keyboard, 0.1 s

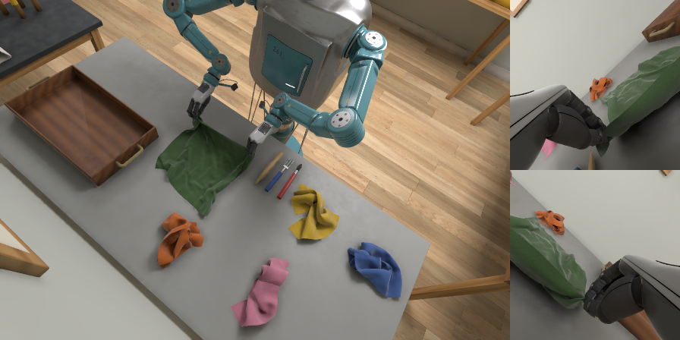R -129 908 731, -22 93 -29, -55 -37 -75, 0, tips 16 43 122, 21 56 124, 5 57 123. L 90 908 569, -22 93 -29, 55 37 75, 0, tips 14 -40 125, 21 -49 125, 3 -48 126. Base. Camera 1792, 10 87 48, 99 -12 0

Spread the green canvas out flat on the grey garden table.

R> d6 f7 w8 i1 l1 L> d6 f7 w8 i1 l1
